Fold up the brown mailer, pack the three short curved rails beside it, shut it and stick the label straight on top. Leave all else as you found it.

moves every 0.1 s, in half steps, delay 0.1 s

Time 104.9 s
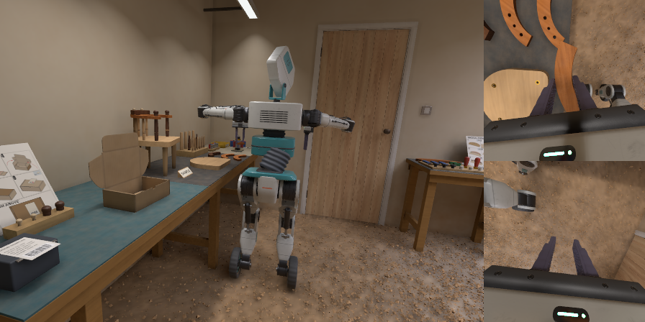C512 R624574735499600500520500598040e681522689 L497571753501600505600500497040e430512720

B446500508
B443500508
B440500508
B438499509
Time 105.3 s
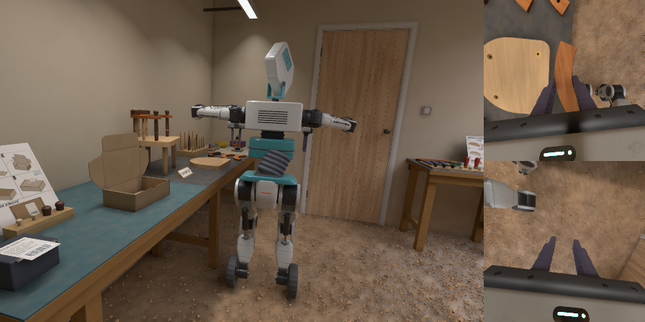C512 R618574714499600500518500598040e675522667 L490571730500600505600500499040e424512692

B435499509
B433499509
B431500510
B430500510
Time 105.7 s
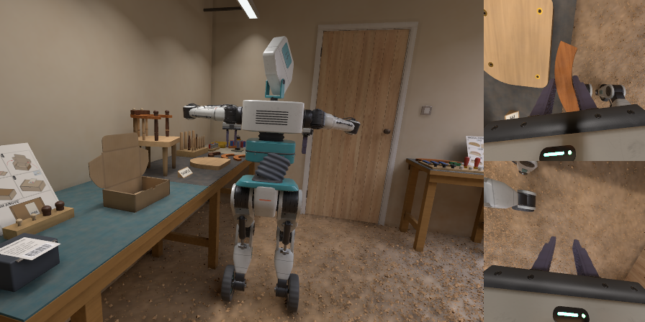C512 R609574683499600500515500599040e669522642 L481571694500600505600500502040e417512659

B429499510
B428499510
B428499510
B428499510
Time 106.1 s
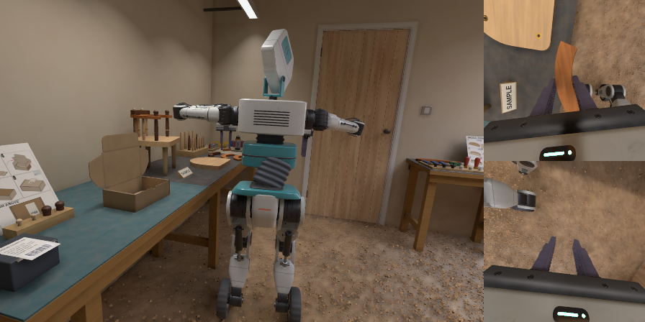C512 R603574657499600500512500599040e663522614 L475571664500600506600500505040e411512623

B428499510
B428500510
B429500510
B431499510
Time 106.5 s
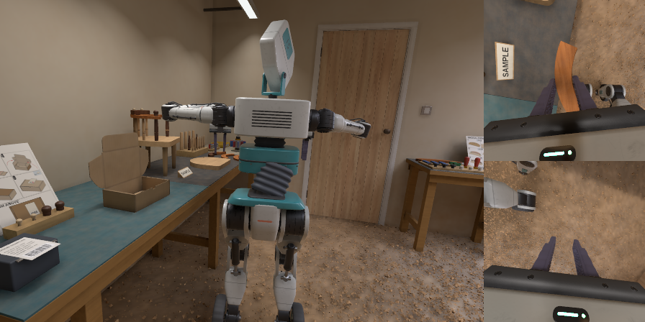C512 R596574623499600500509500600040e658522585 L468571626500600506600500509040e405512586

B433499510
B434499509
B436500509
B439500509
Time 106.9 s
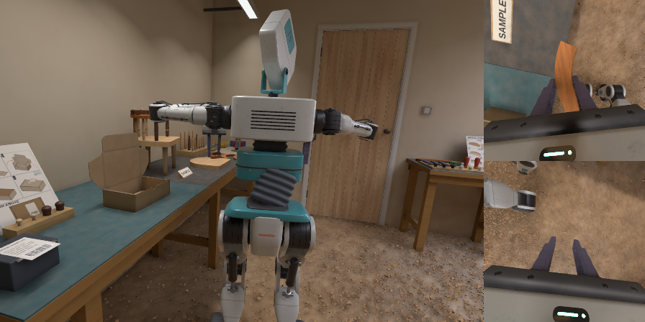C512 R592574599499600500506500600040e654522559 L463571598500600506599500511040e402512553

B443500508
B446499507
B449499507
B453500507
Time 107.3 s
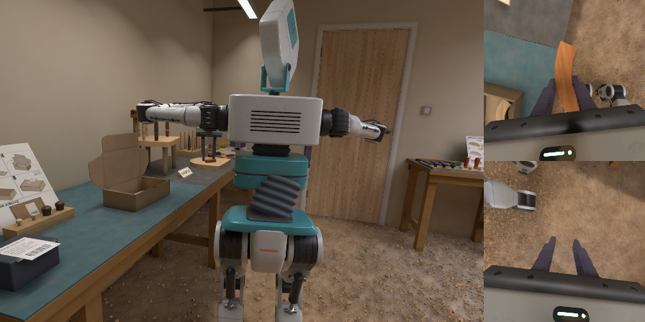C512 R588574576499600500504500600040e652522538 L460571572500600506599500514040e399512525

B457500506
B460500506
B465500505
B470500504
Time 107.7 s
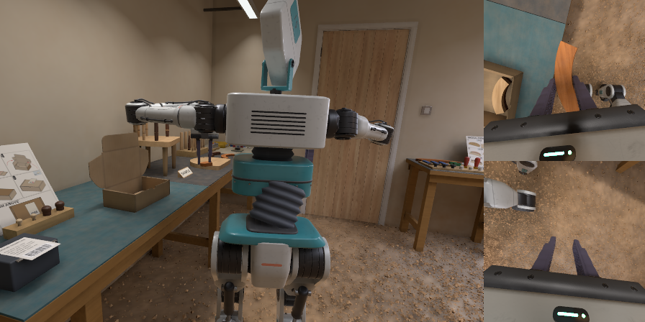C512 R586574558499600500502500600040e650522522 L458571553499600506599500515040e398512505

B474500503
B479500503
B484500503
B489500502
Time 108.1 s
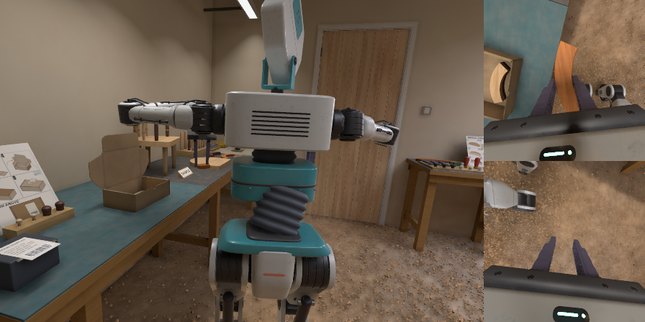C512 R585574549499600500501500600040e649522513 L457571542499600506599500516040e397512494

B493500501
hold
hold
hold
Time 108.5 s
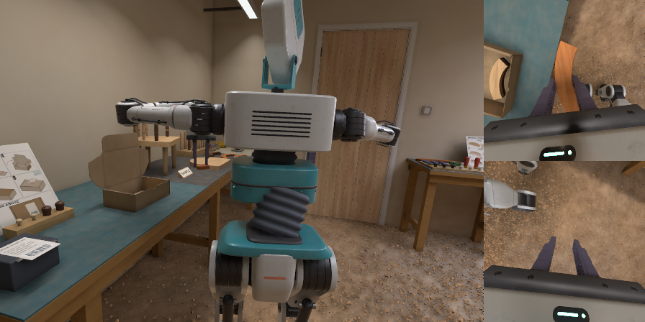C512 R585574548499600500501500600040e649522512 L457571541499600506599500517040e397512492

hold
hold
B500500501
B502500506
B504500514
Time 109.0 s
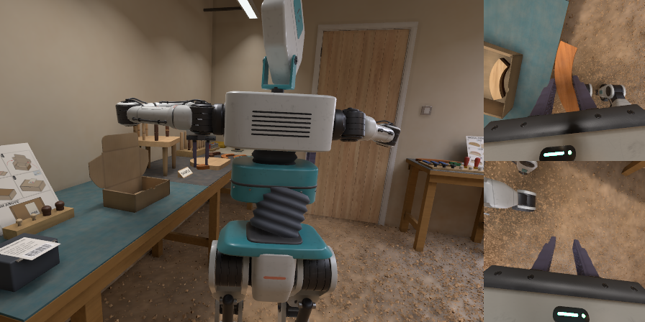C512 R584574548499600500500500600040e649522513 L456571540499600505599500517040e397512491

B506500523
L498500500 B508500531
B511500538
R498500502 B513501545
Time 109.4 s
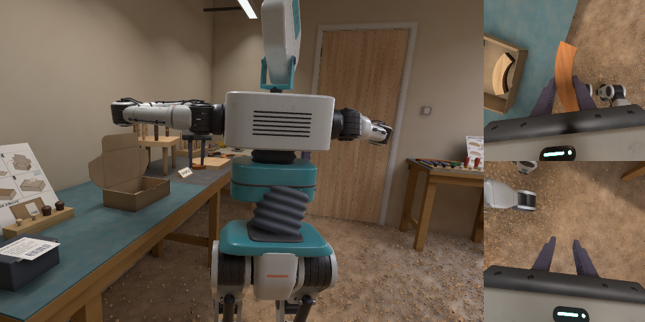C512 R576574555499600500492500600040e643522527 L449571537499600505597500525040e394512482

B514501552
B516501558
B517501563
L500500500 B519501568
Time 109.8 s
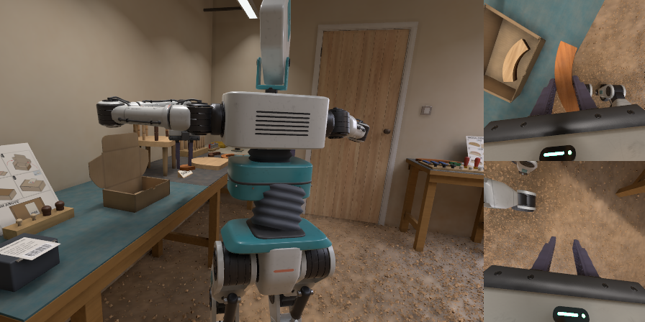C512 R557574568499600500476500597040e626522553 L435571529498600505591500541040e390512465

B520501572
B521501575
B521502577
L498500498 B521502579
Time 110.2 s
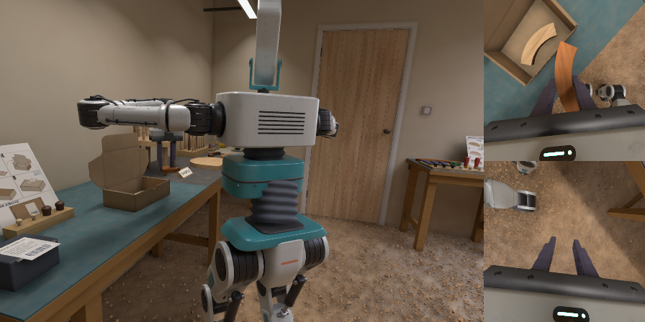C512 R529574581499600499454500589040e599522582 L419571515497600505580500560040e389512441

R498500500 L498500498 B522502580
B522502580
B522501579
B521501577
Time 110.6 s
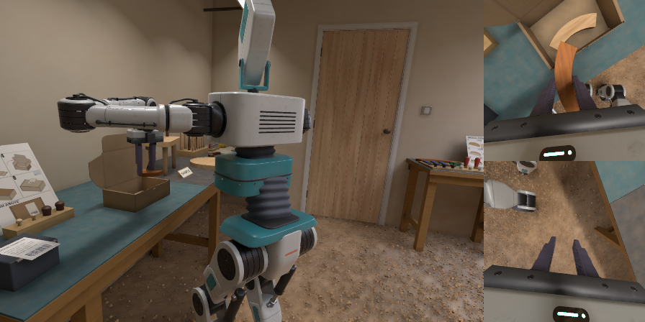C512 R495574586500600499434500575040e562523605 L405571495496600504562500578040e395512416

B520501575
B519502571
B519502567
B517501562
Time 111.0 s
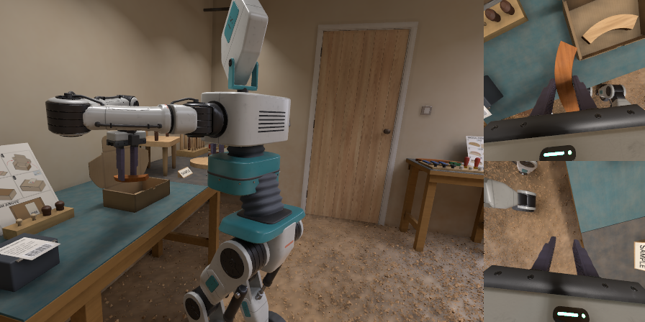C512 R464574583500600499418500558040e526523617 L397571474495600503543500590040e405512395

L500500502 B515500556
B514500549
R502500500 B512501543
B510501536
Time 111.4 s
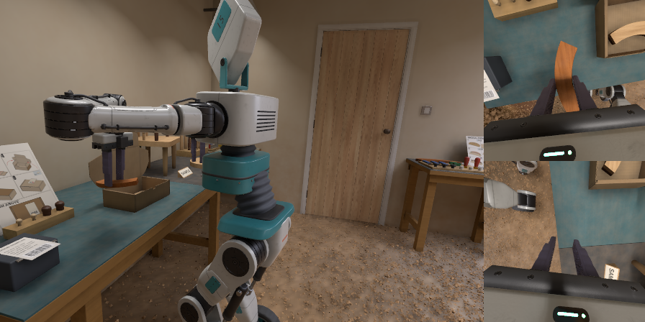C512 R442574577500600499410500543040e500523621 L394571458495600502527500596040e415512383

B508500528
B505500520
R502500502 B503500512
L500498502
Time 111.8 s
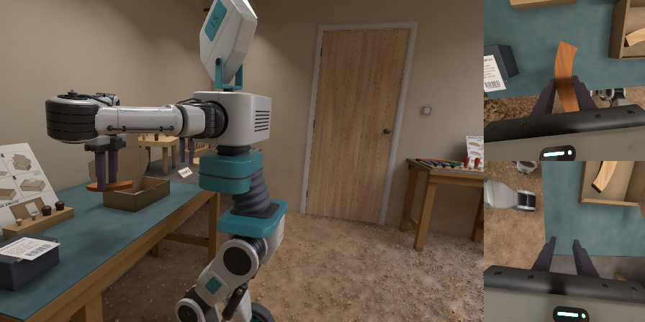C512 R432574573500600499407500536040e488523621 L394571451495600501519500598040e419512378

hold
hold
hold
hold
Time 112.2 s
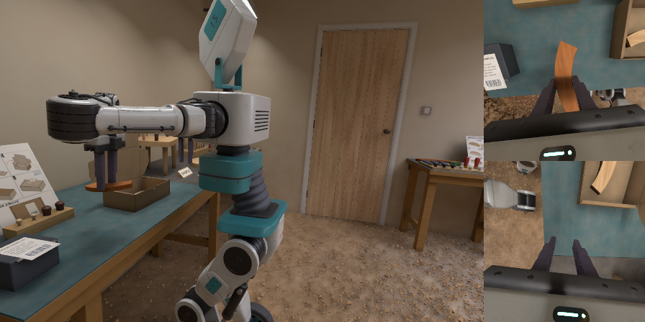C512 R432574573500600499407500536040e489522621 L394571451495600501519500598040e419512378

L498508547502522500500
L497514591503546503500
L494516605505562505500
L494516601507572504500
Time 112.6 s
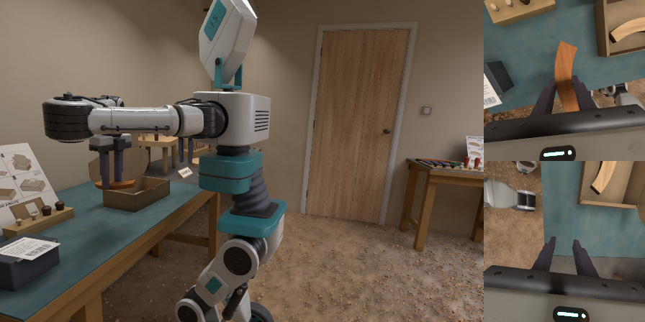C512 R432574573500600499407500536040e489523621 L393574467494600505548499588040e409513389

L495516597509574504500
L495516599509574504500e463506566
L495516599507574504500
L495516599507574506500
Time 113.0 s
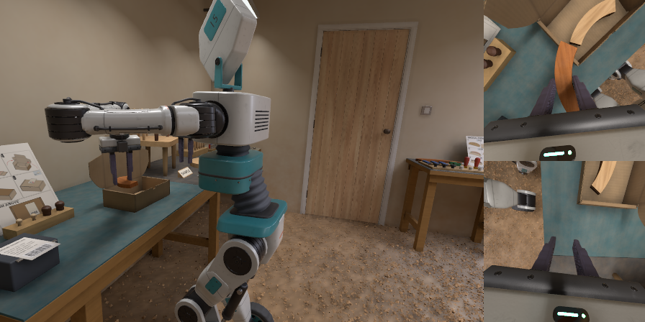C512 R432574573500600499407500536040e489522621 L392577489497599513588496547040e400516405

L497516600509574506500
L495514599509574504500
L495514599509574504500
L495516599507570506500
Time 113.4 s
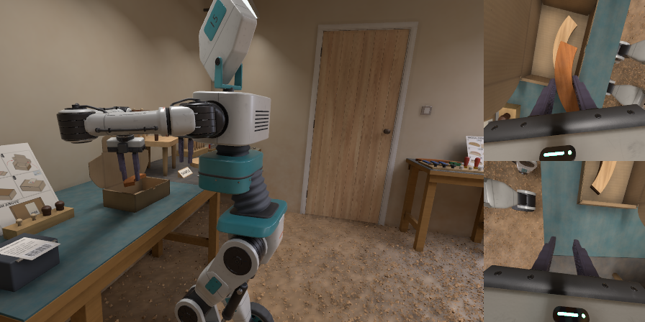C512 R432574573500600499407500536040e489522621 L391581511504598519600497491040e395519424

L494524601505546505500e494508593
L496536595503520503500e501512590
L496560556e505524552
L498580518
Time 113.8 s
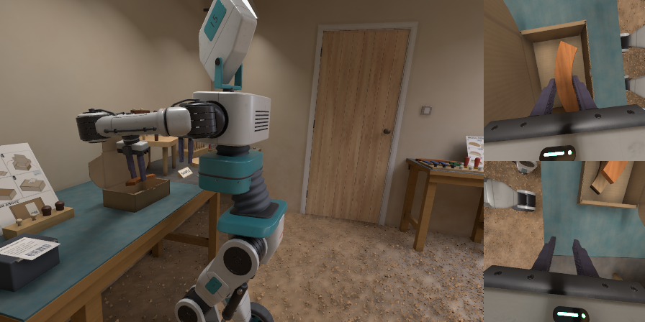C512 R432574573500600499407500536040e489523621 L390590530507598519595500469040e394523442

L498572500
L498554498500500500515
L498528498500500500500
L500508498
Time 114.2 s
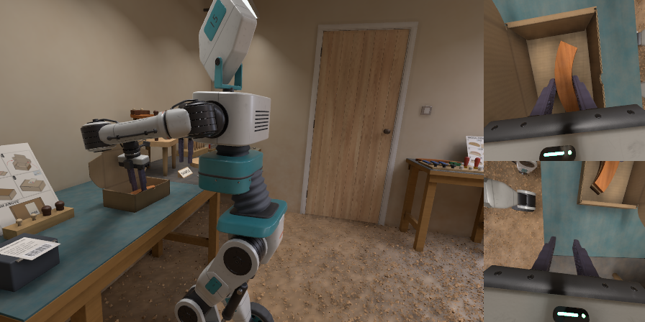C512 R432574573500600499407500536040e489522621 L390602530506598520595500469052e396529442

hold
L500494500
L500466500
L500434498500500500486
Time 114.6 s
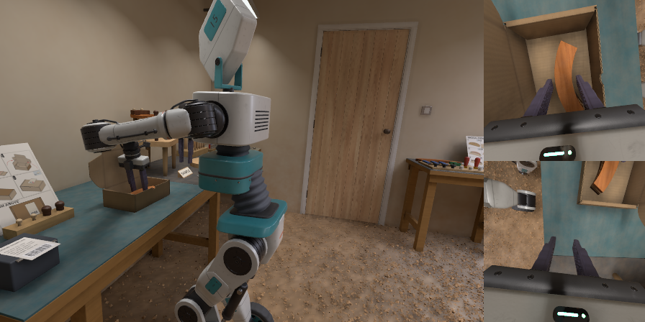C512 R432574573500600499407500536040e489523621 L390599530506598520595500469055e395528442

L502404492496500501500
R494496501 L505386487493500503500
R461482502 L509380477491500502500e494430499
R424464500500498500500e439476479 L511380468489500502500e496426499
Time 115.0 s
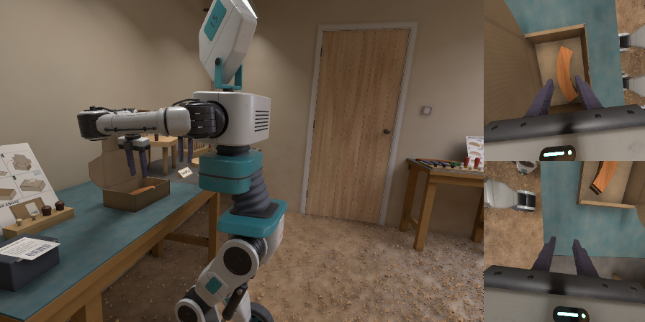C512 R426571573500600499407500535040e486522620 L391572526504599515595501469041e394515441

R408458498500496500500e427458470 L506382462487500501500e501434494
R408458500502496500500e430460466 L496392454487500503500e504438493
R408458500502496500500e435454461 L466422439489500504500e503454476
R408456500e436454455 L432456426489500502500e502476464
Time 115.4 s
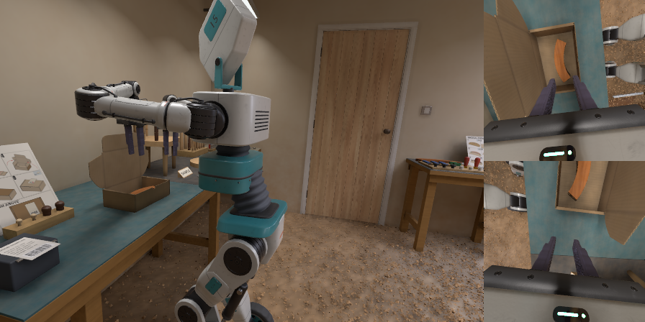C512 R408563573501600499406501533040e470513612 L389552516502600508595501469041e394502438

R405456502502496502500e439464450 L406484426489500502500e500490471
R405458502e437468441 L393498438489500504500e501494488
R407458502502498502500 L387500455e501492504
R414462502 L388500468496500501500
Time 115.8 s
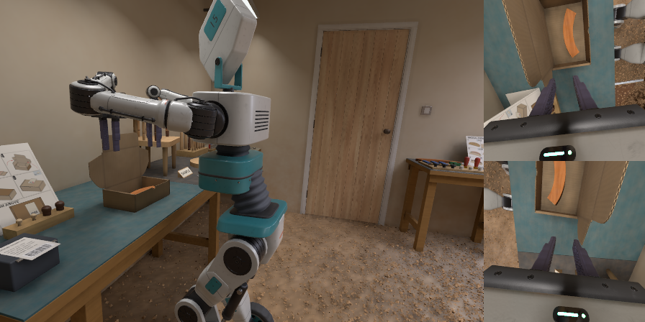C512 R388553573501600500405501531040e455505598 L366550502501600501595499469041e395500434

R447476501 L430502483498500502500
R481492502 L477504495
hold
hold
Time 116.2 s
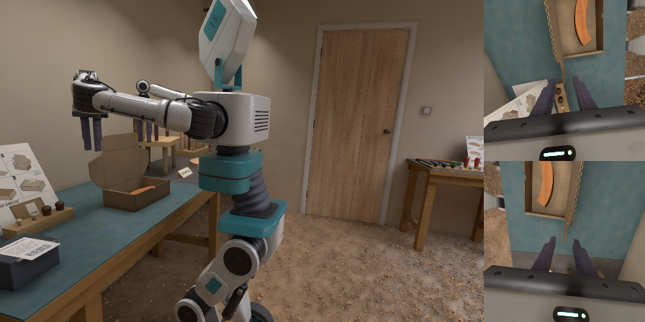C512 R381550573500600500405500531040e451502591 L357550499500600500595500469041e395500437

hold
hold
L502500502
hold
L502500502
